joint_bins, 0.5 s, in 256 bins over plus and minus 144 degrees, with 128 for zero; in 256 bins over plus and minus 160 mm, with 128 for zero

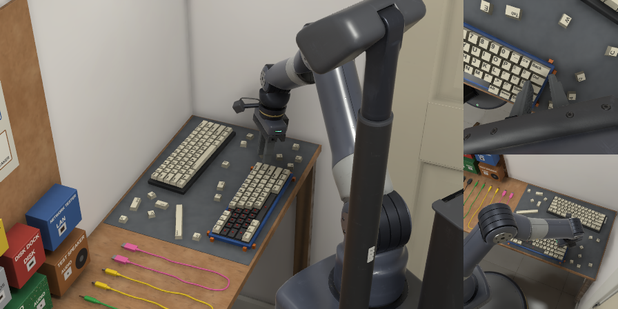R joints 14 50 76 10 55 -95, 569 -90 64, 3 14 -99, 97 -25 0, 28. Torso joints 497. Base. Camera -745 835 1252, 68 -43 -59, -54 -84 -2

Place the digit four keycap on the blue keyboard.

133 135 119 128 129 137 65 128 128 128 128
